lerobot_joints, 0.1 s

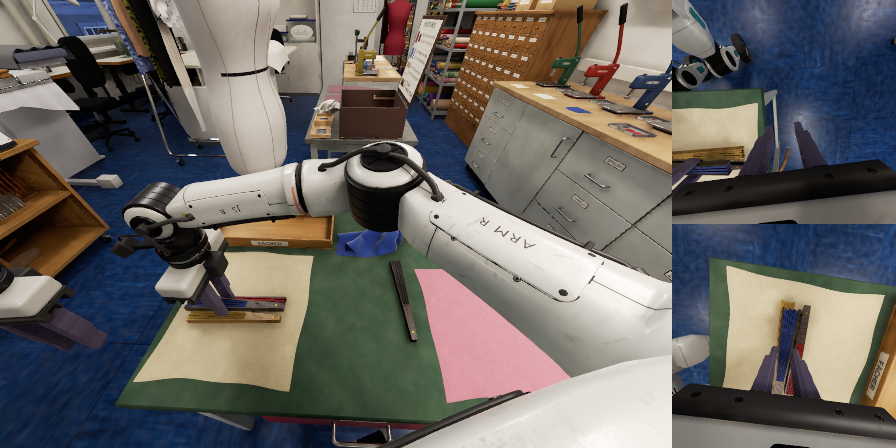R joints 91 -15 -101 60 -83 80 4, 446 135 843, 0 0 -100, 94 -34 0, 24. L joints 100 70 -105 107 -88 83 23, 426 363 874, 0 -1 -100, 24 97 0, 39. Torso joints 323. Base. Head -17 43. Camera 149 -24 1297, 70 -22 -68, -30 -95 0
{"right_j1.pos": 91.0, "right_j2.pos": -14.6, "right_j3.pos": -101.4, "right_j4.pos": 59.9, "right_j5.pos": -83.0, "right_j6.pos": 80.5, "right_j7.pos": 3.5, "right_grip.pos": 19, "left_j1.pos": 100.4, "left_j2.pos": 70.0, "left_j3.pos": -105.2, "left_j4.pos": 107.1, "left_j5.pos": -88.1, "left_j6.pos": 83.3, "left_j7.pos": 22.9, "left_grip.pos": 30, "t1.pos": 323.2, "forward.pos": 0.0, "left.pos": 0.0, "turn_left.pos": 0.0, "pan.pos": -17.3, "tilt.pos": 43.1}

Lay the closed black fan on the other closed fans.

{"right_j1.pos": 90.0, "right_j2.pos": -16.3, "right_j3.pos": -101.9, "right_j4.pos": 57.3, "right_j5.pos": -83.4, "right_j6.pos": 79.8, "right_j7.pos": 2.8, "right_grip.pos": 8, "left_j1.pos": 100.1, "left_j2.pos": 70.2, "left_j3.pos": -105.0, "left_j4.pos": 107.3, "left_j5.pos": -88.3, "left_j6.pos": 83.4, "left_j7.pos": 28.9, "left_grip.pos": 30, "t1.pos": 323.2, "forward.pos": -0.1, "left.pos": 0.0, "turn_left.pos": 0.0, "pan.pos": -17.3, "tilt.pos": 43.1}
